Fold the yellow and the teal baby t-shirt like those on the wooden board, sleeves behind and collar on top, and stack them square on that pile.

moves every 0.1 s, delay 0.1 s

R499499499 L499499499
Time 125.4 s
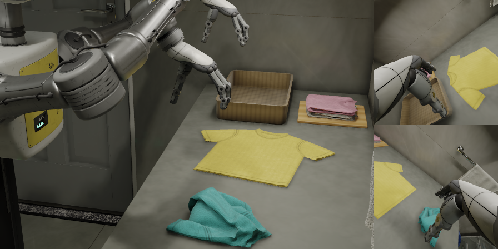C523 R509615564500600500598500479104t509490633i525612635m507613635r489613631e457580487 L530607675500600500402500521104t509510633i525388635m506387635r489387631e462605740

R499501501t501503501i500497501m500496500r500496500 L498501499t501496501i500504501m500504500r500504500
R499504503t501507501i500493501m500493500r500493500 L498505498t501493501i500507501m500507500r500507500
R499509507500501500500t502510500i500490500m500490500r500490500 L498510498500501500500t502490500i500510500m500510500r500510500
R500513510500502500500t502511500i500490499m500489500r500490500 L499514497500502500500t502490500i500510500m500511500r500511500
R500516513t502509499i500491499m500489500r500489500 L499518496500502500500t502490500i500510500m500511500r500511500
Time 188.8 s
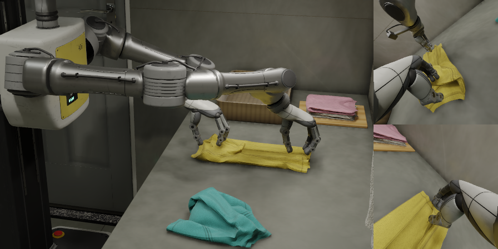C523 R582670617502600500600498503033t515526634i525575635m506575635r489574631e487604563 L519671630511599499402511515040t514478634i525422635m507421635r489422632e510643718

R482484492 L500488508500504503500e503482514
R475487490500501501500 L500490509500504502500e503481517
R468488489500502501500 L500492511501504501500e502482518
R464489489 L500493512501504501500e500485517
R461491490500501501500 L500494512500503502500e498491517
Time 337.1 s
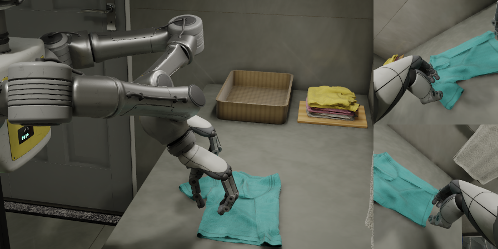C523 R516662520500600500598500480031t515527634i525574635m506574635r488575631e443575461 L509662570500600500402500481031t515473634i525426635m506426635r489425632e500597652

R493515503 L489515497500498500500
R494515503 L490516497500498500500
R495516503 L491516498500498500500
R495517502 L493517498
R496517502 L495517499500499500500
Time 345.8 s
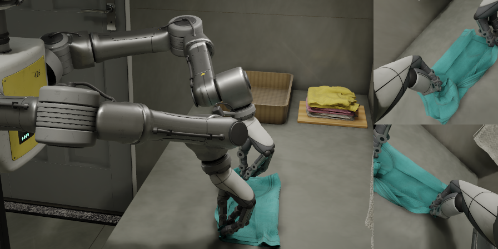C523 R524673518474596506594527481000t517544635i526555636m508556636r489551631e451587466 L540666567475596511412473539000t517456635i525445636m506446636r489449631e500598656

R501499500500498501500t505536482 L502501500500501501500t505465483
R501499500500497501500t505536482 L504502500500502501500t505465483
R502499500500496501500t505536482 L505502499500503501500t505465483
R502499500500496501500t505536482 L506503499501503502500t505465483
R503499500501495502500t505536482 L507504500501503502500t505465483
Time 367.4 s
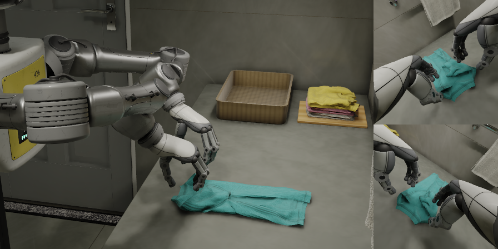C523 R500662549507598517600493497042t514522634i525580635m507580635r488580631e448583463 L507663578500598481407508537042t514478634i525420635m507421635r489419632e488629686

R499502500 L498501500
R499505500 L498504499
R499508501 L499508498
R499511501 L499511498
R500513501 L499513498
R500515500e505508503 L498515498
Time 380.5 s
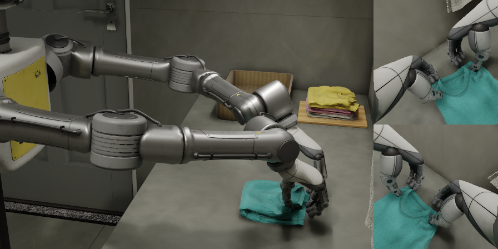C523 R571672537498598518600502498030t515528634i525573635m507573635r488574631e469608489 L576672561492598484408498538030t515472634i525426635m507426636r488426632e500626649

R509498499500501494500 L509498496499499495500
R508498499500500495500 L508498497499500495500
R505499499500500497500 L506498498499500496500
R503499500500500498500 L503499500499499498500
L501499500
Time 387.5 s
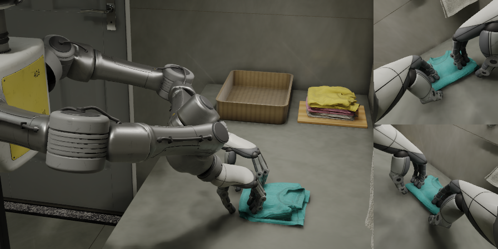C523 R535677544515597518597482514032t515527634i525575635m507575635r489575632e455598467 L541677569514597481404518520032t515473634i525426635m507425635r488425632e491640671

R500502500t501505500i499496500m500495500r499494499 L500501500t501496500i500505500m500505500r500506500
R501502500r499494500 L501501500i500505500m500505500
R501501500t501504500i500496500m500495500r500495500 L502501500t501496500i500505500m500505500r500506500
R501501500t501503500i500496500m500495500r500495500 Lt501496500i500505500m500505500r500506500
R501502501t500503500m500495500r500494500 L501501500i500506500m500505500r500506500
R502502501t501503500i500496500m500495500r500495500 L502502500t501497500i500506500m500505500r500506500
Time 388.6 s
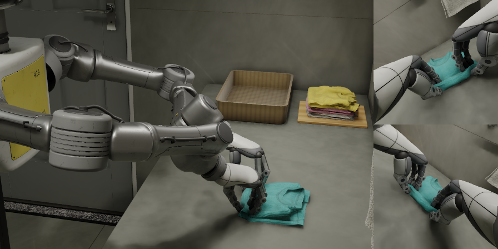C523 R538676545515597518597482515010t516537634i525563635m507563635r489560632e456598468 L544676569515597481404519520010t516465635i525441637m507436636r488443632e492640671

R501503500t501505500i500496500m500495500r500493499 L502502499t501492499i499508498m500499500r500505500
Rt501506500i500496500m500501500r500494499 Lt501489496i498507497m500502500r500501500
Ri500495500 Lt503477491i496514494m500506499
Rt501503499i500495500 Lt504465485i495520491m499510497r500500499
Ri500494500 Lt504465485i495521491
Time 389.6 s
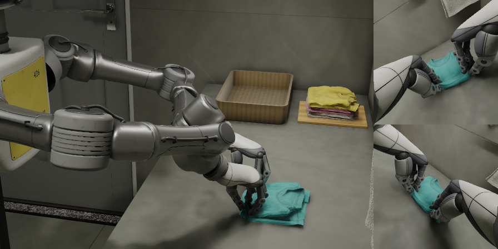C523 R539676545515597518597482514002t517540635i525555636m507561634r489553631e456599469 L544676568514597481404518520002t517459635i525443636m506439635r488447631e492640670

Rt505536483 Lt504466484i495522490
Rt505536484m499492497r500499500 Lt504466484
Rt504534484 Lt504466484
Rt504534484 Lt504466484m500509496
R499502499t504534484 Lt504466484
R500499499t504534484 L500499500t504466484
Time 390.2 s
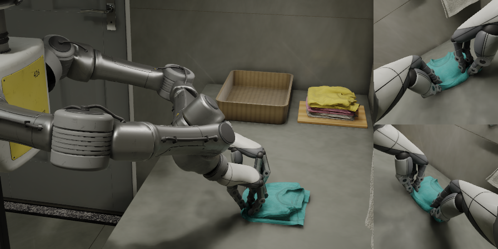C523 R539676545515597518597482515001t517543635i524558637m506561634r489553632e456598469 L544676568515597481404518520002t517460635i526444636m507439635r488448632e492640670

R500495499t504534484e501496502 L500495500t504466484m499509496
R501489499500500499500t504533484e500491502 L500489500t504466484
R501483499500500498500t504533484e499489501 L500483500500500499500t504466484
R501478499500500497500t504533484m500491496e498492499 L500478500499500497500t504466484
R502476499500500497500t504533484e497492498 L501476500499500496500t504466484
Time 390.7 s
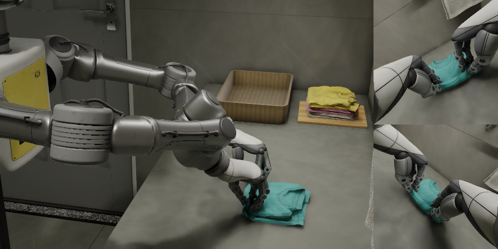C523 R540671544516597518597481514000t517543635i524558637m506561635r489553631e455594468 L545671568515597481404519520001t517459635i526444636m507440635r488448632e493637670

R503476499501500497500t504533484e497490499 L504476500500500496500t504466484
R505476499501500496500t504533484e497490499 L505476499500500496500t504466484
R505477499501500496500t504533484e498494499 L506477499499500496500t504466484
R506477499501500496500t504533484e498495499 L506477499499500496500t504466484
R508478498500500496500t504533484e499494501 L507478498499500496500t504466484
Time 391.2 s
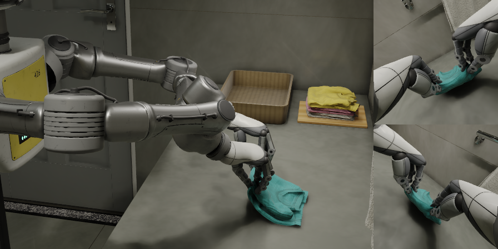C523 R542660544522596519596475514000t517543635i524559637m506561635r489553631e453590467 L548660568522596480405525520001t517459635i526444636m507440635r488448632e494632670

R509478498500500496500t504533484e500494502 L509478498499500496500t504466484
R510479498501501496500t504533484e500494502 L511478498499500496500t504466484
R510479497501501495500t504533484 L511479498499500496500t504466484
R510479497500500495500t504533484 L510479498499501496500t504466484
R510479498500500496500t504533484 L510479498499500496500t504466484
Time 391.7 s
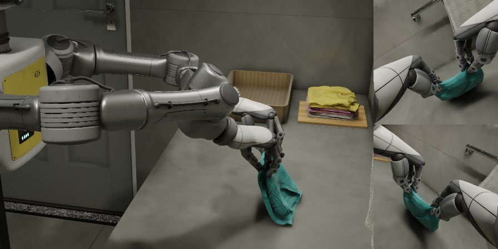C523 R548648542529593520594468513000t517543635i524559637m506561635r489553631e452585467 L553649567528593478407532519001t517459635i526444636m507440635r488448632e496627669

R511479498501500497500t504533484 L510479498499500496500t504466484
R511479498501500497500t504533484 L511479497499500496500t504466484e503489495
R510479498501500496500t504533484 L511479498499500496500t504466484
R509479498501500496500t504533484 L509479498499500497500t504466484
R508478498500500497500t504533484 L508478499500500497500t504466484
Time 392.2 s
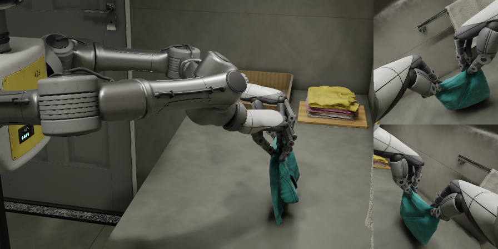C523 R555636541536591522591461513000t517543635i524558637m506561635r489553631e452582468 L561637565535591477410539519001t517459635i526444636m507440635r488448632e497620666

R507477498500500497500t504533484 L507477499500500496500t504466484
R506477499500500496500t504533484 L505476499499500496500t504466484
R505477499t504533484 L505476499499500497500t504466484
R503476499501500497500t504533484 L504476499499500497500t504466484
R502475499501500497500t504533484 L502476499t504466484e502486496
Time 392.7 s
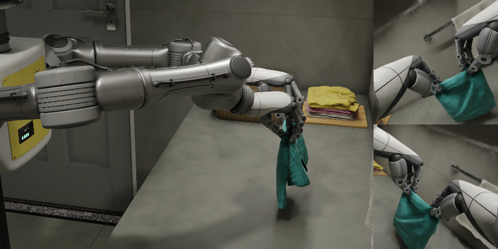C523 R560624540540589522589456513000t517543635i524558637m506561635r489553631e451578469 L565625564539589476412544519001t517459635i526444636m507440635r488448632e498615664

R501476500t504533484 L500475500500500498500t504466484
R500476500500500499500t504533484 L499476500500500498500t504466484
R499478500500500499500t504533484 L500478501t504466484
R499481500t504533484 L500481501t504466484
R499486500500500499500t504533484i496477490 L499485500t504466484
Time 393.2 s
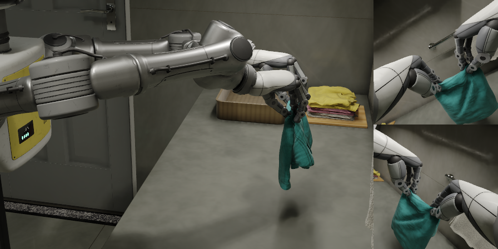C523 R561613540543588522588454513000t517543635i524559637m506561635r489553631e450574469 L566614564542587475414547518001t517459635i526444636m507440635r488448632e499609663

R499490501t504533484 L499490500500500499500t504466484
Rt504533484 Lt504466484
Rt504533483i494479490 Lt504466484
R499499500t504534483 Lt504466484
Rt504534483 Lt504466484
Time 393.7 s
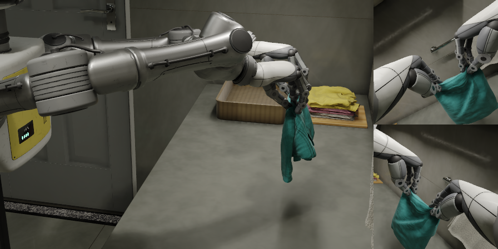C523 R561609540543587522587453513000t517543635i527557636m506561635r489553631e449573470 L566609564543587475414547518001t517459635i526444636m507439635r488448632e499607663

Rt504533484 Lt504466484
Rt504533484 Lt504466484
Rt504533484 Lt504466484
Rt504533484 Lt504466484
Rt504533484 Lt504466484
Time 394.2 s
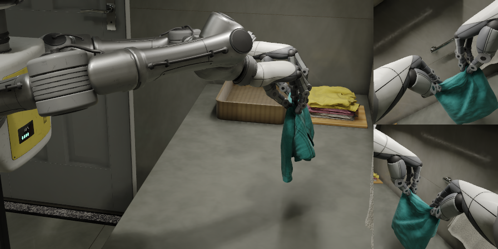C523 R561609540543587522587453513000t517544634i525558637m506561635r489553631e449573470 L566609564543587475414547518001t517459635i526444636m507439635r488448632e499607663

Rt504533484 Lt504466484
Rt504533484 Lt504466484
Rt504533484 Lt504466484
Rt504533484 Lt504466484
Rt504533484 Lt504466484 B501502501
Rt504533484 Lt504466484 B505508507
Rt504533484 Lt504466484 B510518515
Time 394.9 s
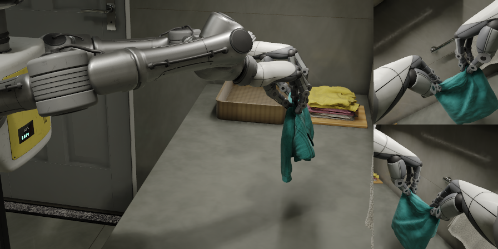C523 R561609540544587523587453513000t517544634i525558637m506561635r489553631e451573471 L566609565543587476414547518001t517459635i526444636m507439635r488448632e499607665

Rt504533484 L501500504t504466484 B516529524
Rt504533484 Lt504466484 B521538533
Rt504533484 Lt504466484 B525546540
Rt504533484 Lt504466484 B528553544
Rt504533484 L498498501499500500500t504466484 B530556547
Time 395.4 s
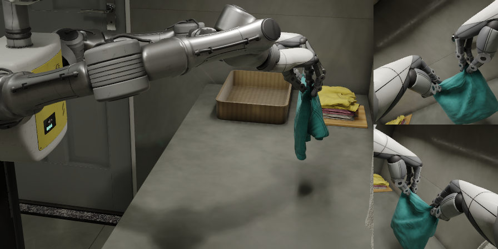C523 R577609574541587527586453522000t517544634i525558637m506561635r489552631e474573493 L580610598545587480412547510001t517459635i526444636m507439635r488448632e503607690

Rt504533484 Lt504466484 B530557549
Rt504533484 Lt504466484 B529557549
R497498500t504533484 Lt504466484 B528554546
Rt504533484 Lt504466484 B526548541
Rt504533484 Lt504466484 B522541535
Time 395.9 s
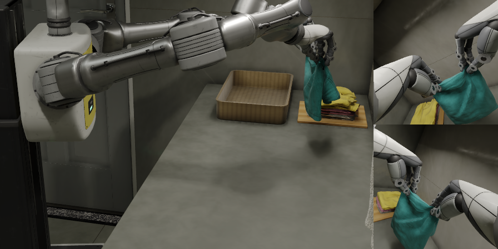C523 R597609638536587533581453536000t517544634i525558637m506561635r489552631e509573539 L595610663548587487412547494001t517459635i526444636m507439635r488448632e504607739

Rt504533484 Lt504466484 B518533528
Rt504533484 Lt504466484 B513523520
Rt504533484 Lt504466484 B507511511
Rt504533484 Lt504466484
Rt504533484 Lt504466484
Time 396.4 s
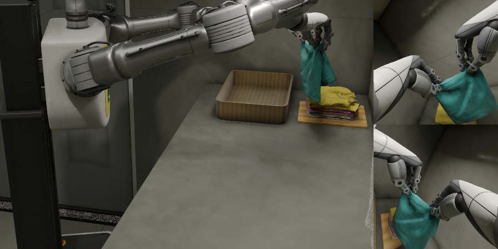C523 R603609673532587536577453544000t517544634i525558637m506561635r489552631e525573566 L599610698548587492413547485001t517459635i526444636m507440635r488448632e501607764

Rt504533484 Lt504466484
Rt504533484 Lt504466484
Rt504533484 Lt504466484
Rt504533484 Lt504466484
Rt504533484 Lt504466484
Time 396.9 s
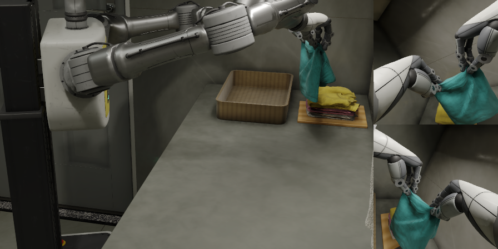C523 R603609672532587537577453544000t517544634i525558637m506561635r489552631e525573566 L599609696549587492413547485001t517459635i526444636m507440635r488448632e500607764

Rt504533484 Lt504466484
Rt504533484 Lt504466484
Rt504533484 Lt504466484
Rt504533484 Lt504466484
Rt504533484 Lt504466484
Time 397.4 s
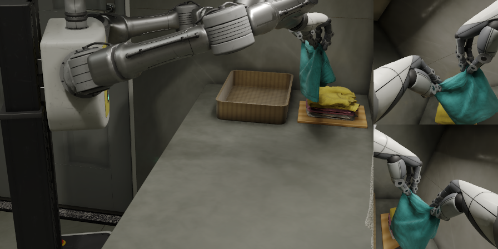C523 R603609672532587537577453544000t517544634i525558637m506561635r489552631e525573566 L599609696549587492413547485001t517459635i526444636m507440635r488448632e501607764

Rt504533484 Lt504466484
Rt504533484 Lt504466484
Rt504533484 Lt504466484
Rt504533484 Lt504466484
Rt504533484 Lt504466484
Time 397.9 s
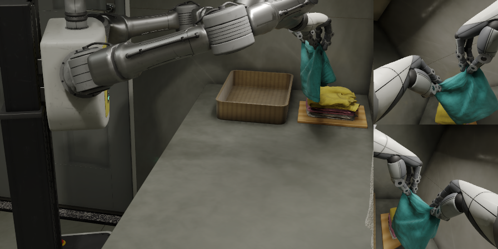C523 R603609672532587537577453544000t517544634i525558637m506561635r489552631e525573566 L599609696549587492413547485001t517459635i526444636m507440635r488448632e501607764

Rt504533484 Lt504466484
Rt504533484 Lt504466484
Rt504533484 Lt504466484
Rt504533484 Lt504466484
Rt504533484 Lt504466484
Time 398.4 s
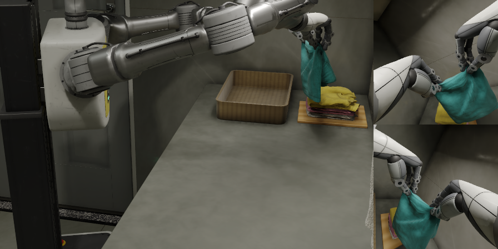C523 R603609672532587537577453544000t517544634i525558637m506561635r489552631e525573566 L599609696549587492413547485001t517459635i526444636m507440635r488448632e501607764

Rt504533484 Lt504466484
Rt504533484 Lt504466484
R500499501t504533484 L501499501t504466484
R503499503500501500500t504533484 L504499503500501499500t504466484
R506499505500502499500t504533484 L508499506500502499500t504466484
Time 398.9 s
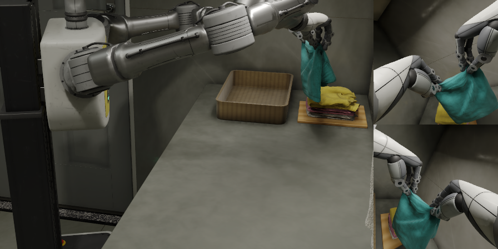C523 R603609672532587537577453544000t517544634i525558637m506561635r489552631e525573566 L599609696549587492413547485001t517459635i526444636m507440635r488448632e501607764

R509499507500503499500t504533484 L511499508500503499500t504466484
R511500510501504499500t504533484 L514499510500503499500t504466484
R513500510501504498500t504533484 L516499511500504498500t504466484
R513500510500504498500t504533484 L517499510500504498500t504466484
R514499510500504498500t504533484 L518499510500504498500t504466484
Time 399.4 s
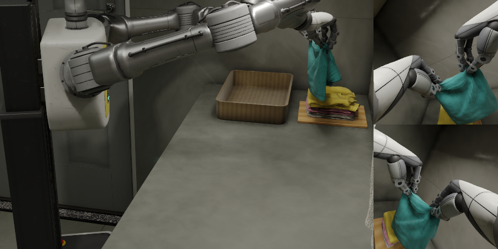C523 R610609676536586535578451539000t517544634i525558637m506561635r489552631e527574575 L607609701550586489413549491001t517459635i526444636m507439635r488448632e500608764

R514499510501504498500t504533484 L518499510500504498500t504466484
R514500509501505498500t504533484 L518500510500504498500t504466484
R514500509501505498500t504533484 L518499509500504498500t504466484
R513500509500504498500t504533484 L517499509500504498500t504466484e503497495
R513500509500504498500t504533484 L517499509500504498500t504466484
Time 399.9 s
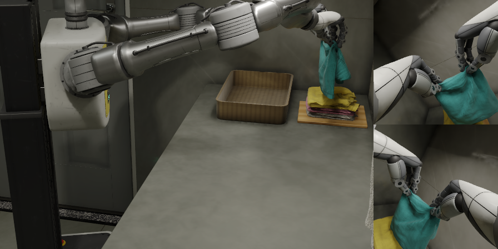C523 R619609682541585533580449532000t517544634i525558637m506561635r489552631e530575585 L618610706551585485414551498001t517459634i526444636m507439635r488448632e501608763

R514499509501504498500t504533484 L518498509500503498500t504466484
R514500509501505498500t504533484 L518499508500504498500t504466484
R514500508501505498500t504533484 L519499508500504498500t504466484
R514500508500505498500t504533484 L518500508500504498500t504466484
R514500507500505498500t504533484 L518501508500505498500t504466484
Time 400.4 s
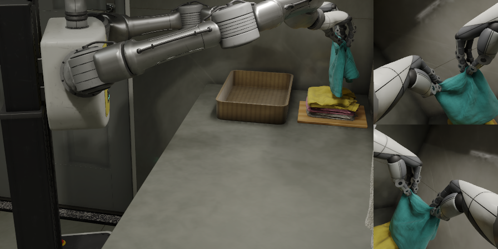C523 R626610686545584531581447525000t517544634i525558637m506561635r489552631e531576594 L627610711551584482415553504001t517459634i526444636m507439635r488448632e503606759

R513501507501505498500t504533484 L518501508500505498500t504466484
R513502508501505498500t504533484 L518501507500505498500t504466484
R514502508500505498500t504533484 L519501506500505498500t504466484
R514502507500506498500t504533484 L519501506500504498500t504466484
R513501506501505498500t504533484 L517501506500504498500t504466484
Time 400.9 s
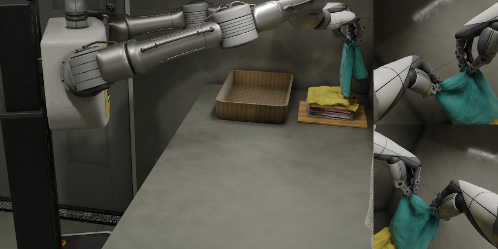C523 R636611691550582526582445517000t517544634i525558637m506561635r489552631e531581609 L640611715552582476418555513001t517459634i526444636m507439635r488448632e509602749

R511501505501504498500t504533484 L514500505500504498500t504466484
R507501503500503498500t504533484 L510499503500503498500t504466484
R504500502500503498500t504533484 L506500501t504467484
R501499500t504533484 L501501499t504467484
Rt504533484 L497500498501500500500t504466484
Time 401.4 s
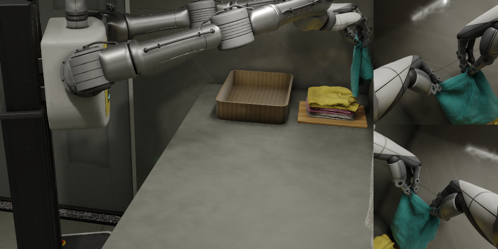C523 R642612693554581524581443512000t517544634i525558637m506561635r489552631e530584618 L647612718552581473420558516001t517459634i526444636m507439635r488448632e513599736

Rt504533484 Lt504466484
Rt504533484 Lt504466484
Rt504533484 Lt504467484
Rt504533484 Lt504467484
Rt504533484 Lt504466484
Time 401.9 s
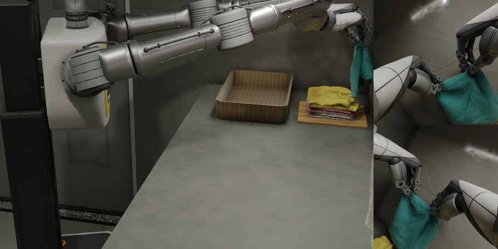C523 R642612693554581523581442511000t517544634i525558637m506561635r489552631e530584618 L648612718552581473420557517001t517459634i526444636m507439635r488448632e514598733

Rt504533484 Lt504466484
Rt504533484 Lt504466484
Rt504533484 Lt504467484
Rt504533484 Lt504467484
Rt504533484 Lt504466484
Rt504533484 Lt504466484
Rt504533484 Lt504466484
Rt504533484 Lt504467484
Rt504533484 Lt504467484
Rt504533484 Lt504466484
Rt504533484 Lt504466484
Rt504533484 Lt504466484
Rt504533484 Lt504467484
Rt504533484 Lt504467484
R497500499t504533484 L495500498t504466484
R497502499t504533484 L495502498t504466484
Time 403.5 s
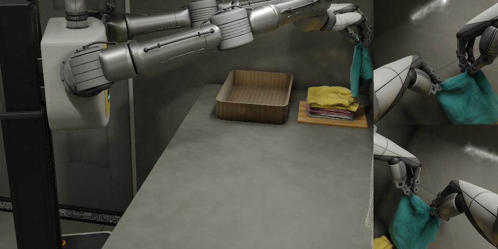C523 R642612693554581523581442511000t517544634i525559637m506561635r489552631e530584618 L648612718552581473420557517001t517459634i526444636m507439635r488448632e514598733

R497506498t504533484 L495506499t504466484
R497509498t504533484 L495509499t504467484
R498511499t504533484 L495511498t504467484
R498512499t504533484 L495512498t504467484
R496513498500500501500t504533484 L495513499500501501500t504466484
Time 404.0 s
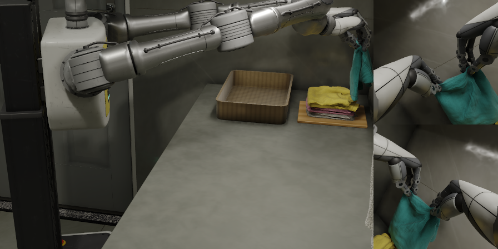C523 R642616694554581523581442511000t517544634i525559637m506561635r489552631e530586618 L648616718552581473420557517001t517459634i526444636m507439635r488448632e514601735

R495514499499500503500t504533484 L493514499500501502500t504466484
R493513499499500504500t504533484 L490512498501500503500t504466484
R490510501500500504500t504533484 L488509501501499503500t504467484
R487507501500500503500t504533484 L485507501500500503500t504467484e496502517
R484506501499500503500t504533484e501501497 L483506501500500504500t504466484e493501517
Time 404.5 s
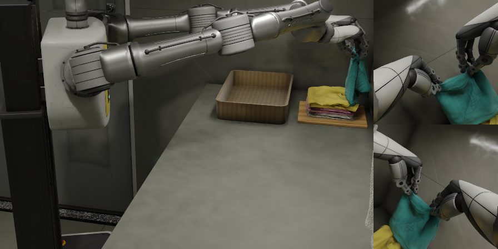C523 R639624694550584523584447512000t517544634i525559637m506561635r489552631e531588617 L645624718548584474417553517001t517459634i526444636m507439635r488448632e512605742

R484506501499500504500t504533484 L483505501501500504500t504466484e492503517
R485504502500500504500t504533484 L483505501501500503500t504466484
R485508502500500504500t504533484 L484508502501500503500t504466484
R486506501499500503500t504533484 L485506501501501504500t504466484
R486506501499500503500t504533484 L485506501500501504500t504466484
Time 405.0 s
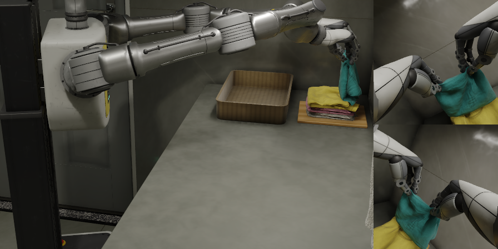C523 R633627695545587522587452512000t517544634i525559637m506561635r489552631e531586614 L638628720544587475414548518001t517459635i526444636m507440635r488448632e508606752

R486506501500500504500t504533484 L486506501500500503500t504466484
R486508502500500504500t504533484 L487507501501500503500t504466484
R488509501499500503500t504533484 L487509501501500503500t504466484
R488510501499500503500t504533484 L487510501501500503500t504466484
R489510501500500503500t504533484 L488510501500500503500t504466484
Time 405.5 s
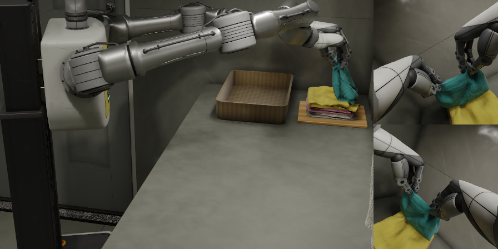C523 R626632697540589521590457512000t517544634i525559637m506561635r489552631e531585613 L632632721538589476412543519001t517459635i526444636m507440635r488448632e504607758

R489510501500500503500t504533484 L489509500500501503500t504466484
R490510500499500503500t504533484 L490510500501501503500t504466484
R490511500499500503500t504533484 L490511501501500503500t504466484
R490511500500500503500t504533484 L490511501501500503500t504466484
R491511501500500503500t504533484 L491511500501500503500t504466484
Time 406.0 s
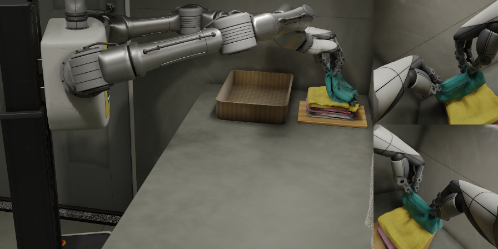C523 R621639698534592520592463513000t517544634i525559637m506561635r489552631e532587612 L626639722532592477409537519001t517459635i526444636m507440635r488448632e501609763

R492511500500500503500t504533484 L491511499501500503500t504466484
R492511500500500503500t504533484 L492511500500500503500t504466484
R493510500500500503500t504533484 L493510501500500503500t504466484e501501499
R494508500t504533484 L494507500501500502500t504466484
R495505500500500502500t504533484 L495504499501500501500t504466484
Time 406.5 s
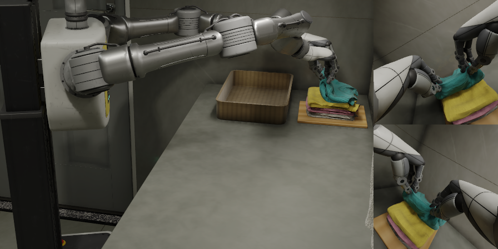C523 R617645699530593520594468513000t517544634i525559637m506561635r489552631e532589612 L623645723528593477407532519001t517459635i526444636m507440635r488448632e500610765

R496503499t504533484 L497503498500500501500t504466484
Rt504533484 L498501499t504466484
Rt504533484 Lt504466484
Rt504533484 Lt504466484
Rt504533484 Lt504466484
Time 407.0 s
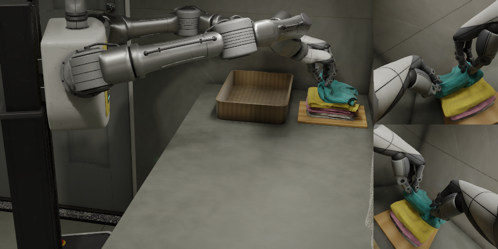C523 R616647699528594520594469513000t517544634i525559637m506561635r489552631e532589612 L621647723527594478407531520001t517459635i526444636m507440635r488448632e499611766

Rt504533484 Lt504466484
Rt504533484 Lt504466484
R500499499t504533484 L498498498t504466484
Rt504533484 Lt504466484
Rt504533484 Lt504466484
Rt504533484 Lt504466484
Rt504533484 Lt504466484
Rt504533484 Lt504466484
R498500499t504533484 L498500499t504466484
R498501499t504533484 L497501499501500501500t504466484
R496503499499500501500t504533484 L496503499t504466484
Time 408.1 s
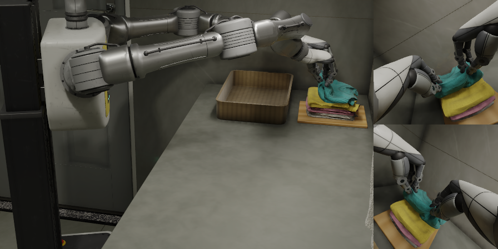C523 R616647699528594520594469513000t517544634i525559637m506561635r489552631e532590612 L621647723526594478407531520001t517459635i526444636m507440635r488448632e499611766

R495505500499500502500t504533484 L496504499500500501500t504466484
R495506500500500502500t504533484 L495506500500500502500t504466484
R495507500500500502500t504533484 L495507500501500502500t504466484
R495507499500500502500t504533484 L494508500501500502500t504466484
R494507500500500502500t504533484 L494507500501500503500t504466484
